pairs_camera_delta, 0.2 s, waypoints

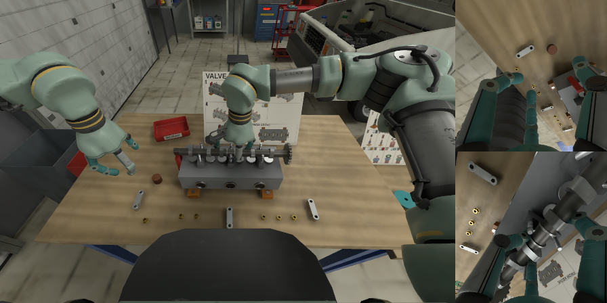R 28 14 557, -2 68 74, -5 -74 68, 54, tips 0 -5 146, 57 29 146, -30 20 147. L -281 43 465, 0 66 75, 2 -75 66, 67, tips 0 79 146, 20 -12 147, -20 -11 147. Base. Head 0 48. Camera 1416, 0 -67 -75

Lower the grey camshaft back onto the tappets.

R: position x=+0 y=-2 z=-2 rotation rx=-4.6 ry=+0.0 rz=+0.0 grip=-15 thumb thumb_x=+0 thumb_y=+27 thumb_z=-20 index index_x=-6 index_y=-17 index_z=-1 middle middle_x=+7 middle_y=-22 middle_z=-6 | L: position x=+0 y=+0 z=-1 grip=-1 thumb thumb_x=+0 thumb_y=+0 thumb_z=+0 index index_x=+0 index_y=+0 index_z=+0 middle middle_x=+0 middle_y=+0 middle_z=+0 | base forward=+0 left=+0 turn_left=+0.0 | head pan=-0.1 tilt=-0.1
